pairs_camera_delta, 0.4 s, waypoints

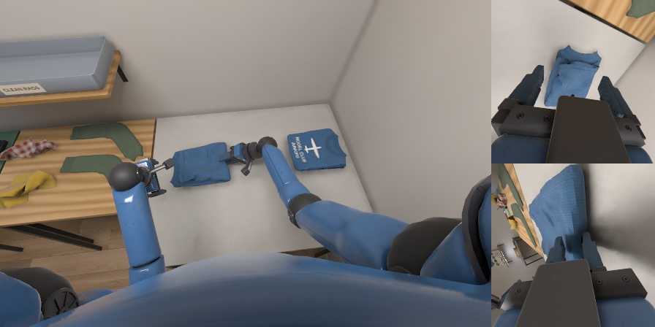R -90 -16 956, -77 21 60, 64 28 72, 32. L -310 50 773, -4 7 100, -28 -96 6, 94. Base. Camera 1641, 0 -49 -87

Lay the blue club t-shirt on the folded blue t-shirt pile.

R: position x=+2 y=+1 z=+4 rotation rx=+0.0 ry=-0.1 rz=+0.1 grip=-12 | L: position x=+0 y=+0 z=+0 | base forward=+0 left=+0 turn_left=+0.0
